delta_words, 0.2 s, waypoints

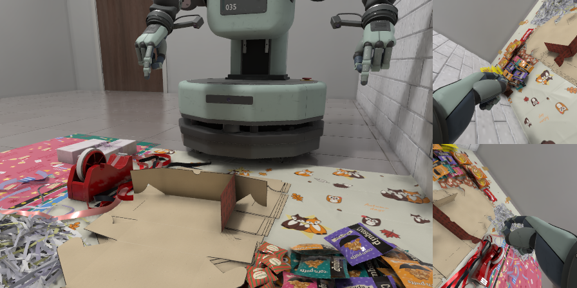R -142 26 710, 0 100 0, -35 0 -94, 0, tips 28 66 80, 25 93 102, 5 34 54, -8 32 49. L 303 33 609, 0 100 0, 35 0 94, 0, tips 28 -69 79, 24 -94 102, 4 -33 59, -8 -31 53. Camera 307, 0 26 97, 100 0 0

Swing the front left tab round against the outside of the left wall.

R tipaway 0t500499501i500500500m500500500r500500500 L right 0 tipaway 0t499503502i500501500m500499495r500500496
